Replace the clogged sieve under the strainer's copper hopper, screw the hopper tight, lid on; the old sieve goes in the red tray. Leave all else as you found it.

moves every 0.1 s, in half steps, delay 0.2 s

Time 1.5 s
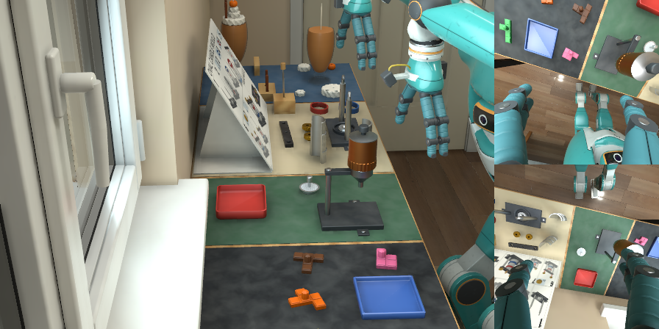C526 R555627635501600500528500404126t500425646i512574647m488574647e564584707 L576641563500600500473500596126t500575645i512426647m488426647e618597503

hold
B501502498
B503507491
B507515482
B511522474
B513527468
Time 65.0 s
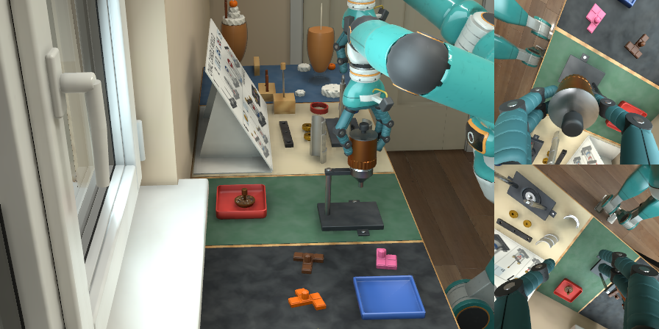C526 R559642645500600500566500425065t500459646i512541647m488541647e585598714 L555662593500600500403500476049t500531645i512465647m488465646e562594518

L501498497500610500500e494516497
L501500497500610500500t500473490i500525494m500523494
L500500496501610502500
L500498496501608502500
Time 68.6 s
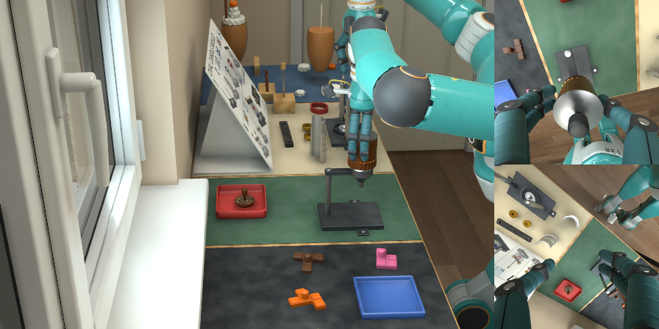C526 R559642645500600500566500425065t500459646i512541647m488541647e585598714 L555662593500600500509500600060t500539645i512462647m488462646e558605517

L500500500500390500500
L500498500499390498500
L499500498499392498500
L497500499500392500500e509476500
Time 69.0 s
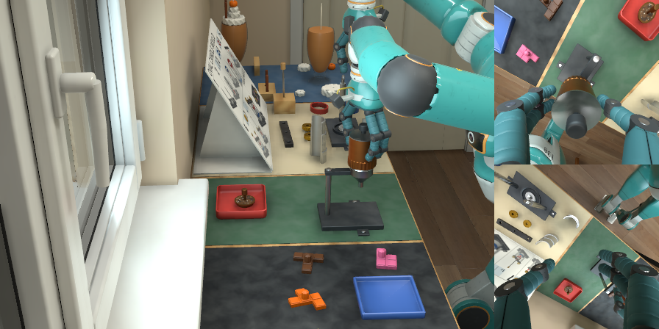C526 R559642645500600500566500425065t500459646i512541647m488541647e585598714 L555662592500600500433500574060t500539645i512462647m488462646e560600518

L499500498500392500500
L502500499500390500500
L502500499500390500500
L500500500500392500500e513472503
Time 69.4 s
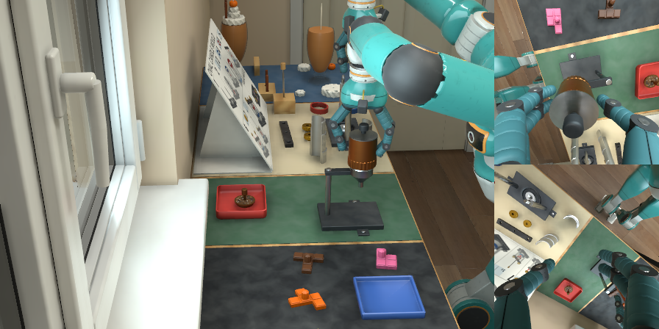C526 R559642645500600500566500425065t500459646i512541647m488541647e585597714 L555662592500600500400500502060t500539645i512462647m488462646e561596518

L499500498499392498500t500496500i500504499m500504500
L499500498499392498500t500495500i500505499m500505500
L500500500500398500500t500495500i500505500m500500501
L500500500498436501500t500495500i500499500m500499500
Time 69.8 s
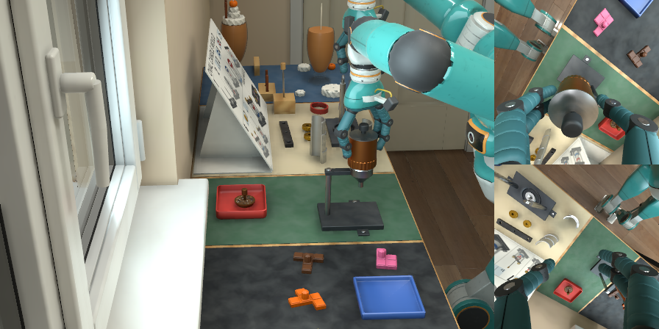C526 R559642645500600500566500425065t500459646i512541647m488541647e585598714 L555662592500600500430500429056t500536645i512463646m488463646e564590518

Lt500495500i500499500
L499500498500496500500t500491498i500508499m500509499
L500500500500506500500t500481495i500519497m500518497
L500500500500546500500t500473490i500527494m500525494
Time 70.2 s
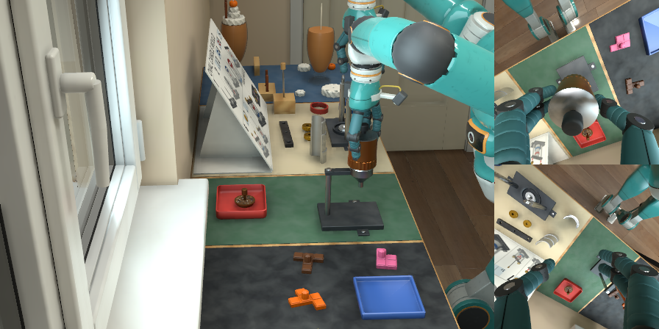C526 R559642645500600500566500425065t500459646i512541647m488541647e585598714 L555662592500600500453500412053t500532645i512463646m488463647e565588519

L500500500500588500500i500525494m500523495e493516495
L499500498500606500500t500471490i500526494m500524495
L500500500500610500500
L500500500500610500500m500524494
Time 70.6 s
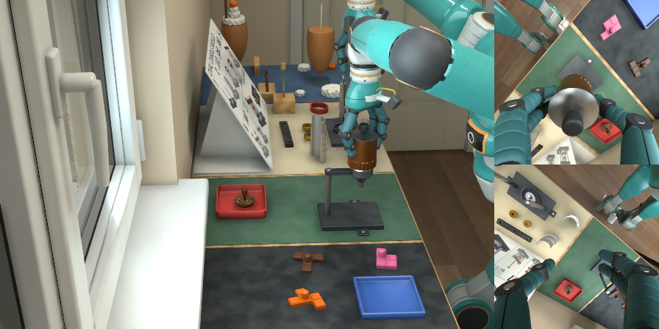C526 R559642645500600500566500425065t500459646i512541647m488541647e585598714 L555662592500600500415500448049t500531645i512465646m488465646e563592518

L501500497500610500500e491522496
L501500497500610500500
L501500497500610500500
L500500496500612500500e492522497
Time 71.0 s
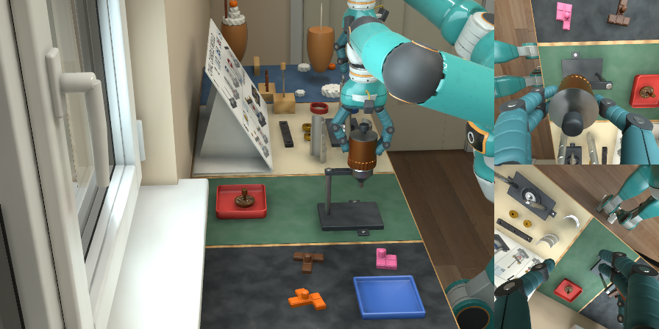C526 R559642645500600500566500425065t500459646i512541647m488541647e585598714 L555662593500600500403500526049t500531645i512465647m488465647e561597518

L500500496501612502500
L500500496501610502500
L499500494500610500500e495518498
L499500494498610501500
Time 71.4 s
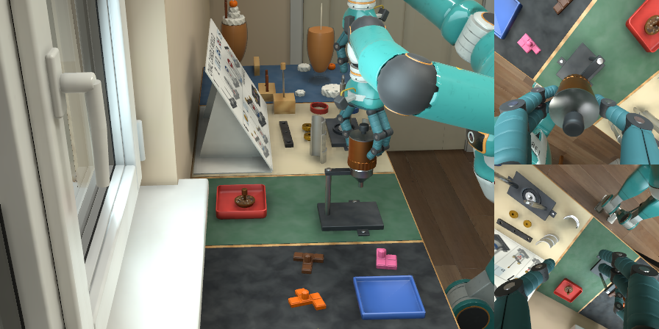C526 R559642645500600500566500425065t500459646i512541647m488541647e585598714 L555662593500600501453500588049t500532645i512466647m488466646e559602518

L497500495501610502500
L497500495501610502500i500524494m500521495
L497500495500610500500e496514497
L495500496500610500500
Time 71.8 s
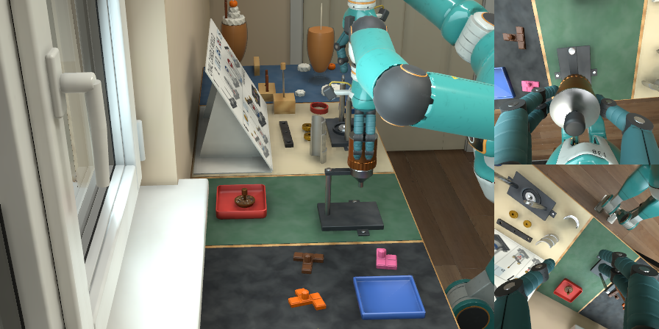C526 R560642645500600500566500425065t500459646i512541647m488541647e585598714 L556662593500600500533500594049t500533645i512466647m488467646e558607518

L495500496500610500500
L495500496501610502500
L495500496501610502500
L495500496501610502500e496514497
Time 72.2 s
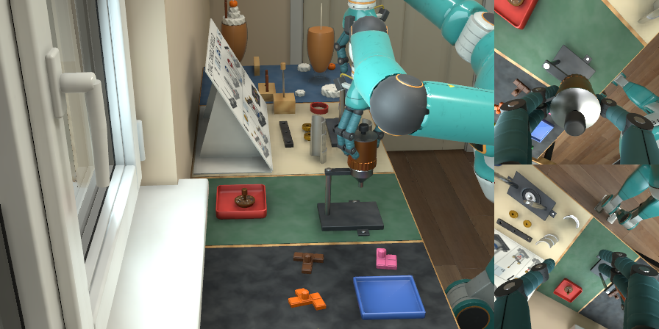C526 R560642645500600500566500425065t500459646i512541647m488541647e585598714 L556662593500600500591500541049t500533645i512466647m488467646e557611518

L495500496500610500500t500478493i500517496m500515497
L494500497500610500500t500492498i500506499m500505499
L494500497500602500500t500501500i500499500m500499500
L496500497500564500500t500502500i500498500m500498500
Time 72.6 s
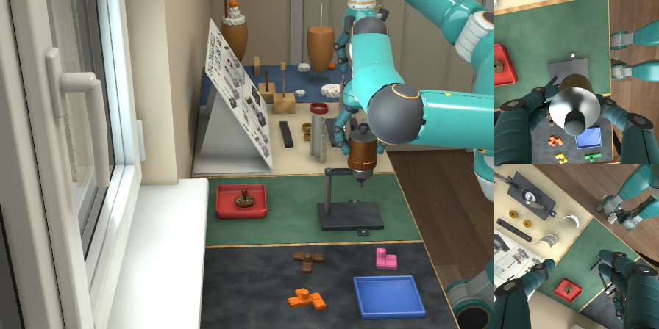C526 R559642645500600500566500425065t500459646i512541647m488541647e585598714 L556662592500600500592500461050t500534645i512466647m488467646e556614518

Lt500502500i500497500m500496500
Lt500503500i500496500m500495500
Lt500503500m500497500
L500500500500494500500t500503500i500499500
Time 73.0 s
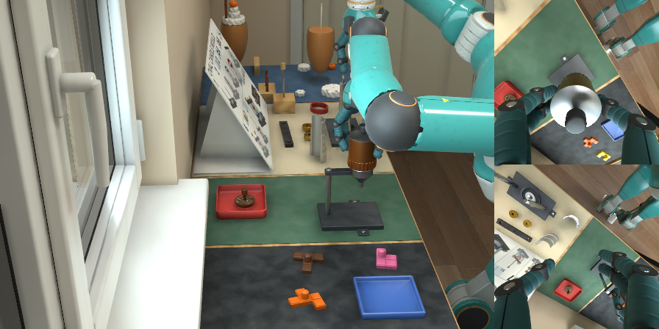C526 R559642645500600500566500425065t500459646i512541647m488541647e585598714 L555662592500600500578500437057t500537645i512463647m488463646e555616518

L500500500500456500500e503488496
L501500502500414500500
L501498502498394501500
L501500502500392500500
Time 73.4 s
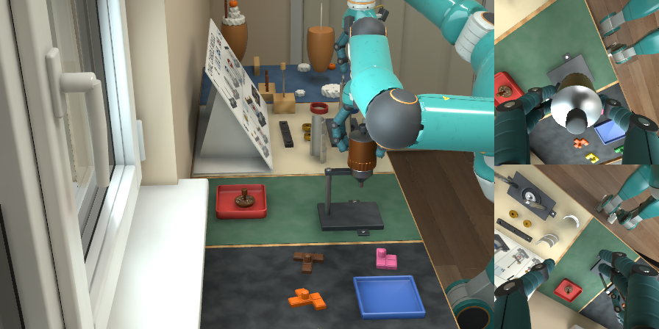C526 R559642645500600500566500425065t500459646i512541647m488541647e585597714 L555662592500600500594500465061t500539645i512461647m488462646e556614518

Re500502500 L500500500500392500500e505478497
L500500500500390500500
L498498501500390500500
L498500501500392500500
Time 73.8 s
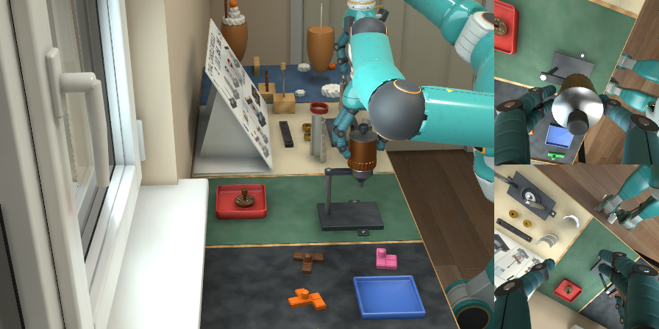C526 R559642645500600500566500425065t500459646i512541647m488541647e585598714 L555662592500600500590500545061t500539645i512461647m488462646e557610517

L498500501500390500500e506478499
L500500500500390500500
L500500500500390500500
L500500500499392498500
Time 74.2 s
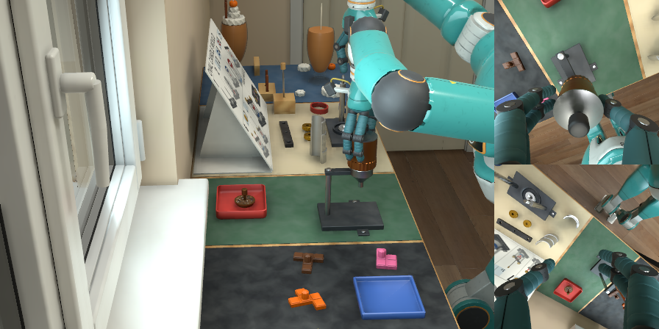C526 R559642645500600500566500425065t500459646i512541647m488541647e585598714 L555662592500600500528500596061t500539645i512461647m488462646e558606517

L498500501499392498500e507476501
L498500501500390500500
L500498500498390501500
L499500498498392501500
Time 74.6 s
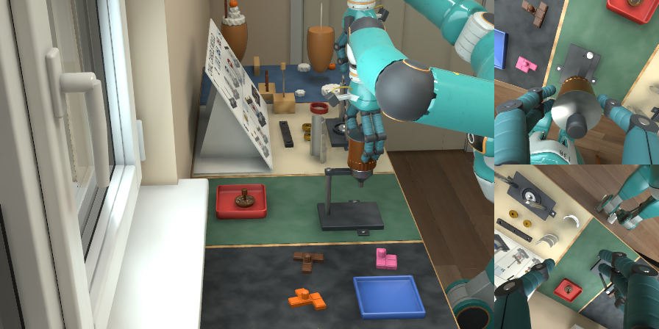C526 R559642645500600500566500425065t500459646i512541647m488541647e585597714 L555662593500600500450500586061t500539645i512461647m488462646e559601517

L499500498500392500500e510476497
L501500497500392500500
L500500500500390500500
L500500500500390500500
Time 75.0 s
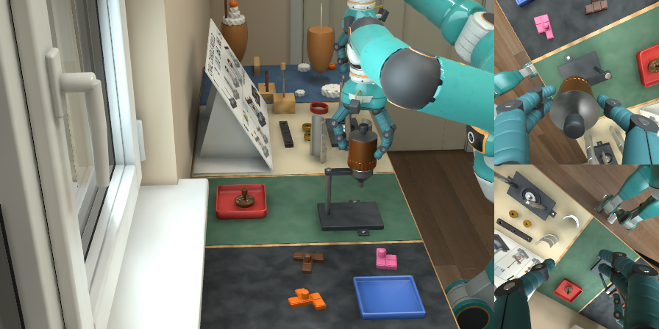C526 R559642645500600500566500425065t500459646i512541647m488541647e585598714 L555662592500600500403500523061t500539645i512461647m488462646e561597518

L500500500500392500500e511474503
L501500497499392498500t500496500i500504500m500504500
L502500499500390500500t500488500i500512500m500512500
L500500500500398500500t500493499i500505499m500505499
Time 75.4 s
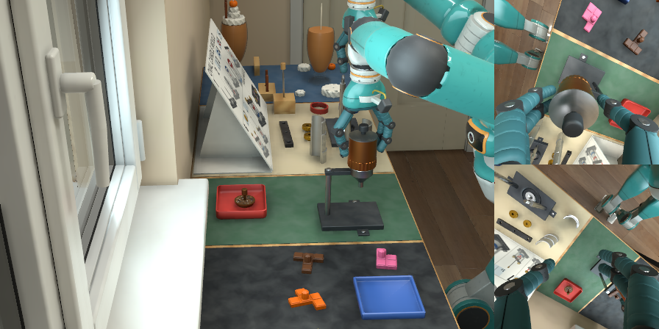C526 R559642645500600500566500425065t500459646i512541647m488541647e585597714 L555662592500600500417500445060t500539645i512462647m488462646e563592518

L497500499500436500500t500486497i500511498m500511498
Lt500477492i500518495m500519495
Lt500475492i500521495m500522495
L497498499500508500500t500472491i500525494m500526494
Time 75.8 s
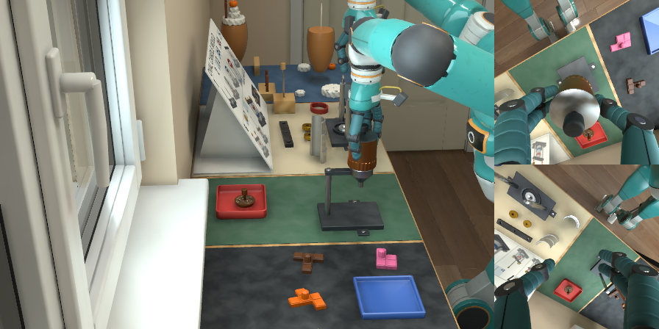C526 R559642645500600500566500425065t500459646i512541647m488541647e585597714 L555662592500600500453500412050t500532645i512465646m488465646e564589519

L497498499500542500500t500473491e498504501
L497498499500580500500
L497498499501600502500
L497498499501604502500
